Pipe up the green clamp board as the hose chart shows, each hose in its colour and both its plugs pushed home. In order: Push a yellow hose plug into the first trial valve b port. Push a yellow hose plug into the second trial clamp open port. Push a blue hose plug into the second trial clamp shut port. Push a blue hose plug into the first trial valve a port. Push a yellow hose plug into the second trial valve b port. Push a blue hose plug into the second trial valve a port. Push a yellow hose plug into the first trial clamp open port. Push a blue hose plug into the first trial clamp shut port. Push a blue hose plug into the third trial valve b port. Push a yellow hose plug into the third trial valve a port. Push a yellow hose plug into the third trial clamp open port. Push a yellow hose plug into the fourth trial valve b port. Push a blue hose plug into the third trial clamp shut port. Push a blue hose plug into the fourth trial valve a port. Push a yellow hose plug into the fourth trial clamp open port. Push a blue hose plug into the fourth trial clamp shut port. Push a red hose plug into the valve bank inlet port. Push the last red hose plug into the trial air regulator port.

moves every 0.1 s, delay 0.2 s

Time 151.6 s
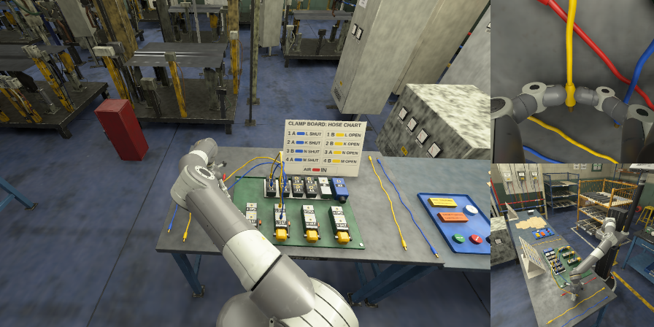C545 R457727420498600494560497420006t500482657i530622659m500511659r470623659e467614335 E487545

Ri500492506r500492506
Rt500518490i500492505m500472481r500492506
Ri500492505
R500502501501499501500i500492505m500471480r500492506
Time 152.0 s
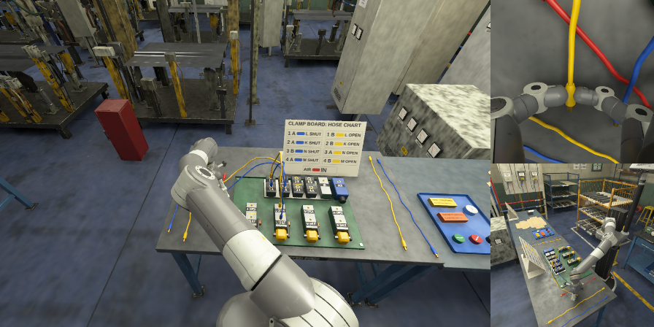C545 R457726420499600494560496420005t500483656i530613666m500511659r470617663e467614336 E487545

Rt500518489i500492505r500492506
R500496501
R502485501
R503471500502501500500i500492505
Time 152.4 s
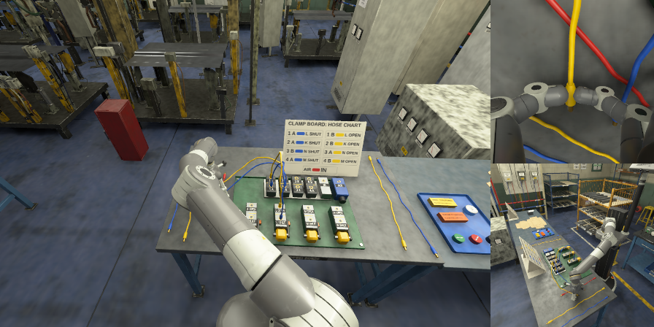C545 R457726420499600493561495421005t500483657i530609669m500511659r470614666e467614336 E487545

R505459498503502498500i500493504
R506452494504502496500
R508449491504503493500
R509449487506505489500
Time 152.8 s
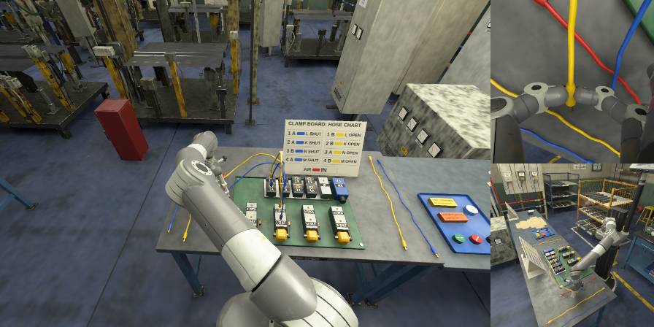C545 R459712419500600497559497419005t500483657i530600675m500511659r470608670e464601330 E487545

R510451484507506486500
R510457482508506485500e476488460
R511464482508506483500
R515474479507503482500
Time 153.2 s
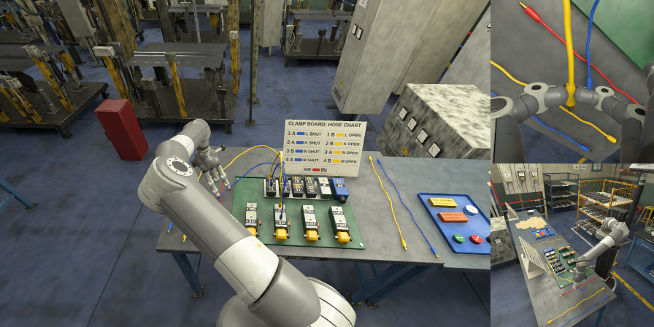C545 R463690414516599506552497415005t500483657i530598675m500511659r470608670e455589314 E487545

R520485473507499482500
R527494470507497482500
R533498472508496481500
R537503478508496482500
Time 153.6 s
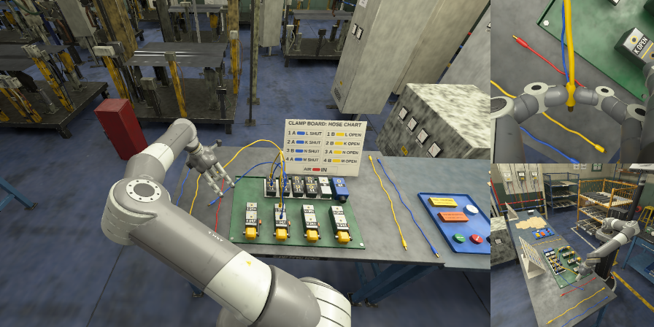C545 R471680403539591517550495413005t500483657i530598675m500511659r470608670e445590294 E487545

R540509483509495483500
R541514487509495483500
R541517489510494483500
R541521491510493484500
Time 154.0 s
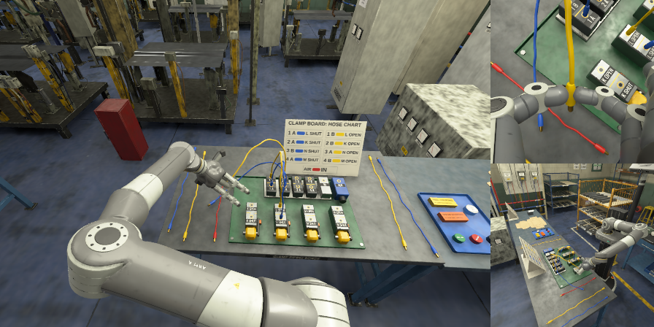C545 R488682394558575531554493416004t500483657i530598675m500511659r470608670e438601278 E487545

R539524493510493486500
R534526495509494488500
R527527496507495490500
R519525497505496493500
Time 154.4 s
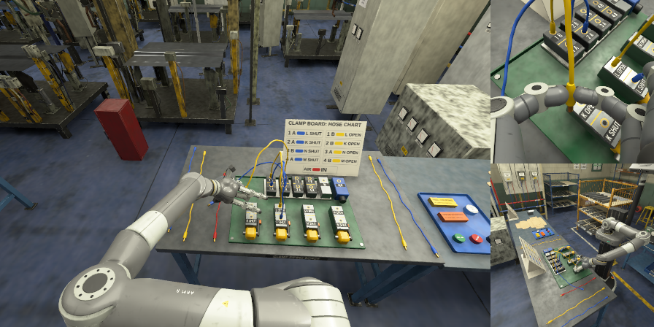C545 R506691391569556546560492421004t500483657i530598675m500511659r470608670e434622268 E487545

R511521499
R505515500501499499500
hold
hold
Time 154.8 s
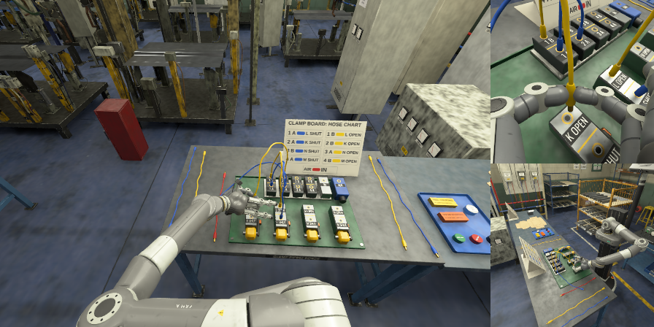C545 R513700390571547553563492423004t500483657i530598675m500511659r470608670e435635265 E487545

hold
hold
hold
R496504498t500516491i500499500m500473482
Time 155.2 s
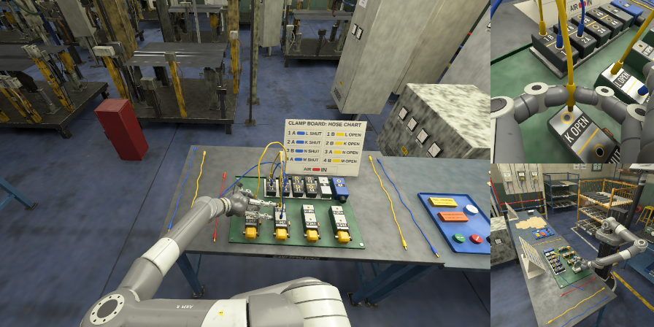C545 R513701390571547553563491423004t500483657i530598675m500511659r470608670e435635265 E487545

R492508497t500515492m500475484
R495508498t500514493i500499500m500476485
R500507500i500498501m500477486e502511499
R502506501t500513493m500478486e502511499
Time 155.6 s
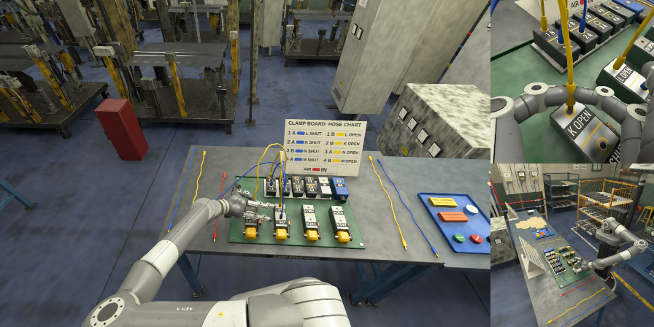C545 R511704389571547553563492423005t500483657i530597676m500511660r470608670e436638264 E487545

R502504501e502510499
R501503500m500479486e501505500
R501503500m500479487
hold
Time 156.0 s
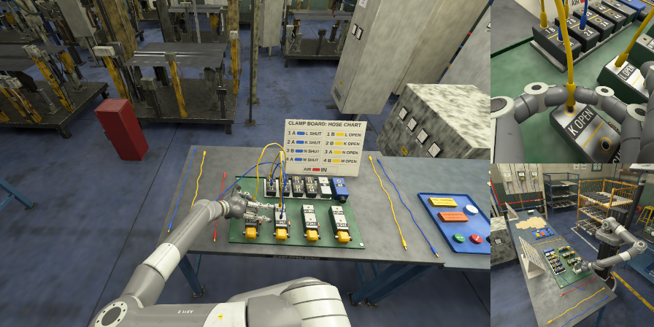C545 R511705390571547553564492423005t500483657i530595677m500511660r470608670e436641263 E487545

Rt500512494m500480487
hold
R499502497
R496501494
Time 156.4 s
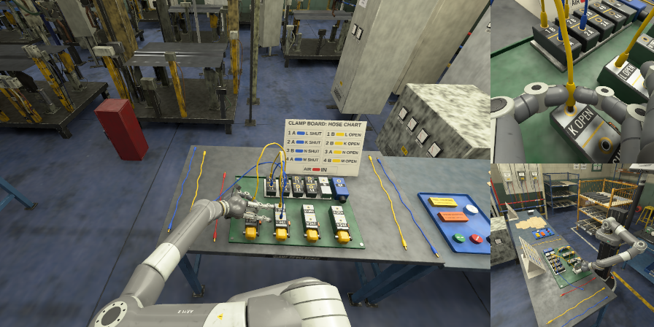C545 R511705390570547553564492423005t500483657i530595677m500511660r470608670e436641263 E487545

R494501492
R493502491
R493502491
R494502493
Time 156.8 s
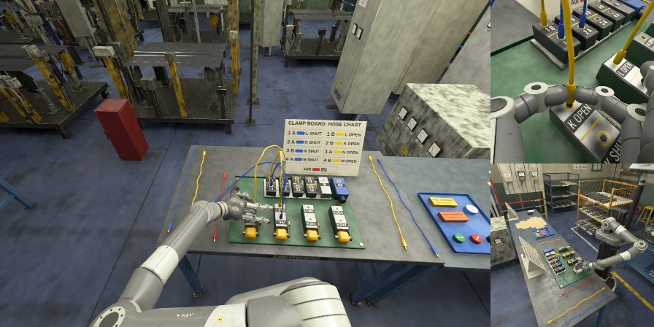C545 R509705387570547553564492423006t500482658i530595677m500511660r470608670e436641260 E487545

R497502496
R499503499
R502504501
R504505502
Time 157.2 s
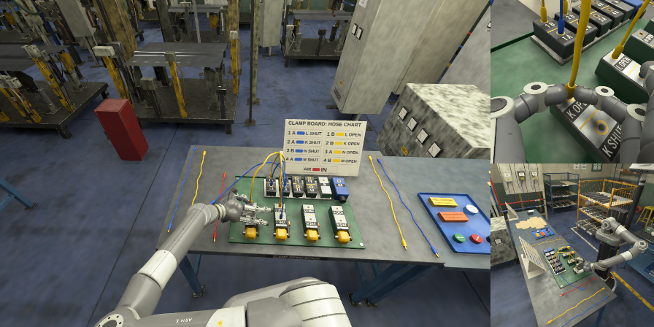C545 R508705386571547553563492423006t500482659i530595677m500511661r470608670e436642258 E487545

R504505503
R504503502
R503503501
hold
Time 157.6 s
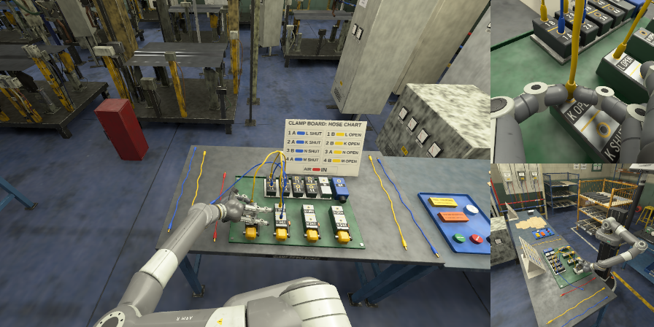C545 R509706387570547553564492423006t500482659i530595677m500511660r470608670e436642259 E487545

hold
hold
R502502501t500507496m500489494
R502501501t500500501m500499500
R502499501t500498500m500501500
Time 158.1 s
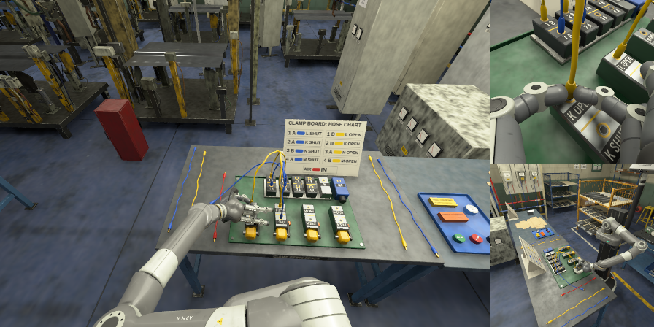C545 R509706387570547553564492423006t500482659i530595677m500511660r470608670e436642259 E487545

R503497501t500497500m500503500
R504492502t500495500m500504500
R505488502t500492500i500509496m500510500r500505497
R504491501t500491499i500517491m500510499r500507495
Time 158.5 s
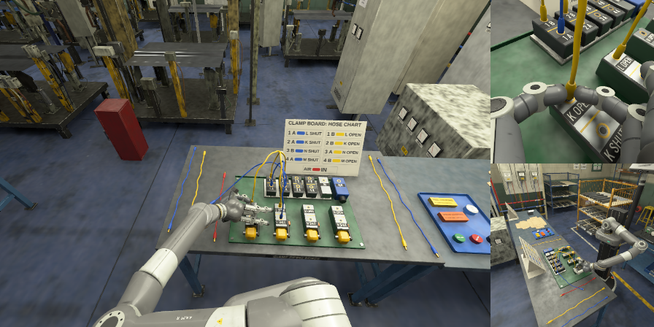C545 R509706387570547553564492423010t500480659i530595677m500513661r470608670e436641259 E487545

Rt500496499i500517490m500507499
Rt500500499i500513491m500502500r500511491
Rt500502500i500511492r500509492
Rt500507500i500512490m500496500r500510492
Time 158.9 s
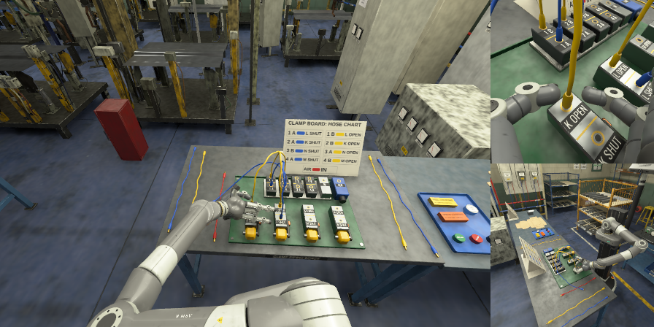C545 R510703387571547553563492423027t500473658i530611668m500523660r470614666e436639260 E487545

Rm500495500
Rm500495500
Rt500503500m500495500
Rt500503500m500495500
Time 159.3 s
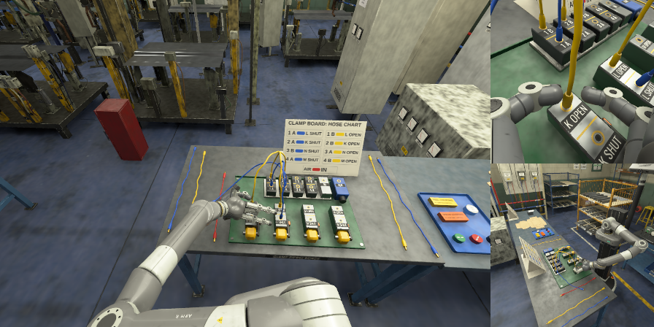C545 R510703387571547553563492423017t500479658i530621660m500519660r470622660e436639260 E487545

Rt500503500m500495500
R500500500t500498500m500495500
Rm500495500
Rm500495500
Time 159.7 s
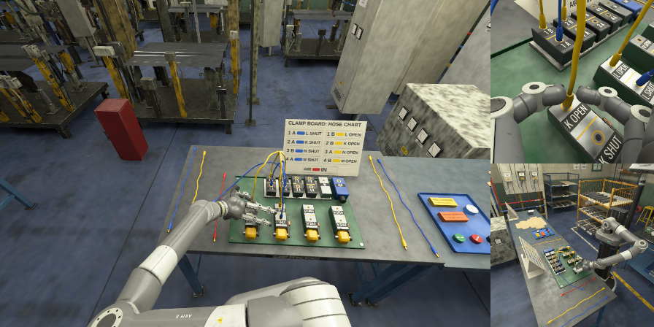C545 R510703387571547553563492423009t500481658i530621661m500513660r470623658e436639260 E487545

Rt500502499m500497498
Rt500510496i500501499m500489493r500499501
Rt500516492i500498502m500480486r500495504
Rt500515492i500494505r500491507
